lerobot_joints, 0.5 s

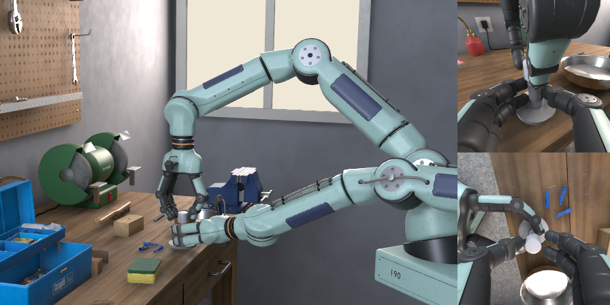R joints 50 29 13 78 -45 74 6, 485 -682 90, 0 0 -100, 53 -85 0, 34, tips 0 -29 177, 15 28 178, -15 27 178. L joints -69 103 -31 38 -23 -26 146, 483 -674 38, 30 -92 -26, -95 -31 0, 15, tips 0 20 176, 15 -16 178, -15 -19 177. Torso joints 517. Camera 1317 1010 573, -49 -86 -17, -87 50 2
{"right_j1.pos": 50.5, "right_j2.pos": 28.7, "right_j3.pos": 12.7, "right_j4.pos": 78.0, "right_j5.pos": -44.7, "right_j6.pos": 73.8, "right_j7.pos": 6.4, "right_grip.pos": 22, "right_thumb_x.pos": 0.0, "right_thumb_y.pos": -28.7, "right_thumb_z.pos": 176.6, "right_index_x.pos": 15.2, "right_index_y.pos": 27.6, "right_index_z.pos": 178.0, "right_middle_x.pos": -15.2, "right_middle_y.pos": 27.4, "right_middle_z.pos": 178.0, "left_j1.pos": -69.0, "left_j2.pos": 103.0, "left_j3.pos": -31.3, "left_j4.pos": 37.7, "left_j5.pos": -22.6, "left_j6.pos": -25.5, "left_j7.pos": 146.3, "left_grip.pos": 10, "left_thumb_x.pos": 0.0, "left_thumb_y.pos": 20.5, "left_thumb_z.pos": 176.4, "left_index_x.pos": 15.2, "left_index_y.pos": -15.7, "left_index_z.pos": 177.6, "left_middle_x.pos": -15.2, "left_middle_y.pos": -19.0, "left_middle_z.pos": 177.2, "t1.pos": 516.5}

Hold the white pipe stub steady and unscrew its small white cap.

{"right_j1.pos": 44.0, "right_j2.pos": 28.5, "right_j3.pos": 2.9, "right_j4.pos": 77.7, "right_j5.pos": -38.4, "right_j6.pos": 72.4, "right_j7.pos": 53.7, "right_grip.pos": 22, "right_thumb_x.pos": 0.0, "right_thumb_y.pos": -28.8, "right_thumb_z.pos": 176.6, "right_index_x.pos": 15.2, "right_index_y.pos": 28.1, "right_index_z.pos": 178.2, "right_middle_x.pos": -15.2, "right_middle_y.pos": 27.2, "right_middle_z.pos": 177.9, "left_j1.pos": -68.9, "left_j2.pos": 103.2, "left_j3.pos": -31.3, "left_j4.pos": 37.5, "left_j5.pos": -22.5, "left_j6.pos": -25.5, "left_j7.pos": 146.3, "left_grip.pos": 0, "left_thumb_x.pos": 0.0, "left_thumb_y.pos": -5.7, "left_thumb_z.pos": 164.4, "left_index_x.pos": 15.2, "left_index_y.pos": 3.7, "left_index_z.pos": 168.5, "left_middle_x.pos": -15.2, "left_middle_y.pos": 4.9, "left_middle_z.pos": 167.2, "t1.pos": 516.5}
